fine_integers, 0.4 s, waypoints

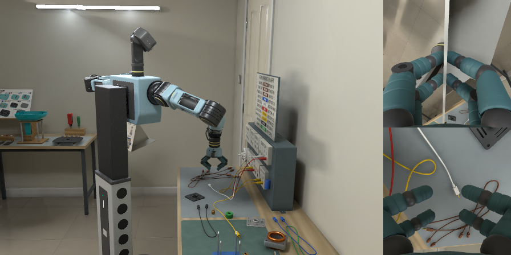R 335 -285 120, 4 5 -100, -70 71 0, 31, tips 19 -24 109, 19 24 110, -19 23 109, -19 -24 109. L 247 519 360, -25 0 -97, 97 0 -25, 0, tips 19 4 129, 19 -9 129, -19 -9 130, -19 3 129. Base. Camera -796 -1581 713, 59 78 -21, 80 -60 1
33543,-28527,11995,-11740,28508,398,3137,1857,-2364,10945,1857,2393,10959,-1857,2334,10945,-1857,-2384,10922,24733,51879,36000,-20916,-20822,2696,0,1865,398,12895,1857,-854,12903,-1857,-939,12963,-1857,269,12942,0,0,0

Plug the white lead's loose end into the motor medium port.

35209,-24400,3447,-17172,25496,627,3132,1857,-2369,10940,1857,2396,10949,-1857,2341,10936,-1857,-2392,10913,24719,51908,36062,-20904,-20820,2662,0,1906,-1398,11799,1757,2352,10502,-1757,2860,9666,-1757,-3132,10139,0,2,2
